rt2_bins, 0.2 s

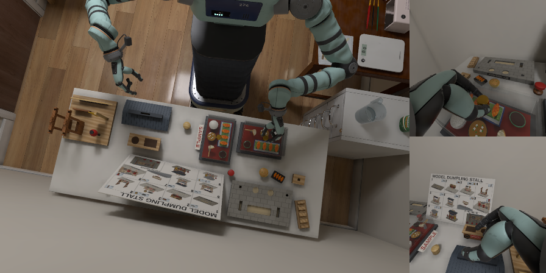R 389 -312 246, 17 64 -75, 97 -26 0, 26, tips 13 12 104, 12 66 105, 5 36 62. L 501 198 110, 43 -39 -82, -69 -73 -1, 9, tips 13 -24 104, 13 -53 105, 6 -38 53. Base. Camera 675 -34 1184, -14 -1 -99, -11 99 0

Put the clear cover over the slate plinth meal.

0 128 128 128 128 128 128 172 128 128 128 128 128 128 128 128 128 128 128 128 128 128 128 221 126 140 131 126 116 132 128 128 128 128 128 128
